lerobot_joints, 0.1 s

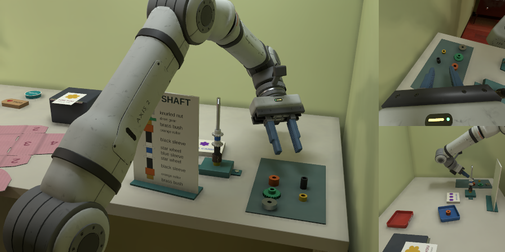R joints 0 43 78 -34 96 -39, 582 -129 69, -52 -56 -64, -73 68 0, 36. Torso joints 357. Camera -267 -440 483, 77 51 -38, 56 -83 0
{"j1.pos": 0.4, "j2.pos": 43.4, "j3.pos": 77.8, "j4.pos": -34.5, "j5.pos": 96.4, "j6.pos": -39.1, "grip.pos": 33, "t1.pos": 357.1}

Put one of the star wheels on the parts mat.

{"j1.pos": -4.8, "j2.pos": 43.1, "j3.pos": 76.6, "j4.pos": -35.2, "j5.pos": 97.1, "j6.pos": -40.7, "grip.pos": 33, "t1.pos": 357.1}
